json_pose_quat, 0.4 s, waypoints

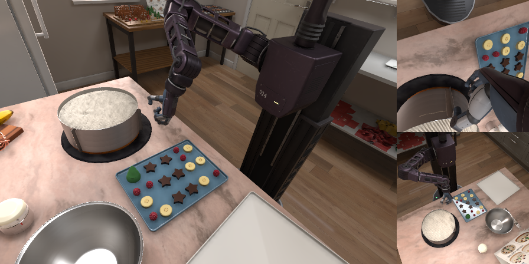R 489 -166 102, 63 -59 -51, -10 59 -80, 30, tips 13 10 91, 13 68 91, 5 37 62, -8 34 55, -18 33 50. Base. Camera 705 366 527, -47 -59 -66, -83 54 11
{"arm": {"position": [0.489, -0.166, 0.102], "rotation": [0.277, -0.192, 0.847, -0.411], "gripper": 0.030, "thumb": [0.013, 0.010, 0.091], "index": [0.013, 0.068, 0.091], "middle": [0.005, 0.037, 0.062], "ring": [-0.008, 0.034, 0.055], "little": [-0.018, 0.033, 0.050]}, "base": [0.000, 0.000, 0.000]}

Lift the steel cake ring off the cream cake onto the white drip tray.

{"arm": {"position": [0.500, -0.172, 0.105], "rotation": [0.226, -0.401, 0.788, -0.410], "index": [0.013, 0.069, 0.092], "ring": [-0.008, 0.034, 0.056], "little": [-0.018, 0.033, 0.051]}}
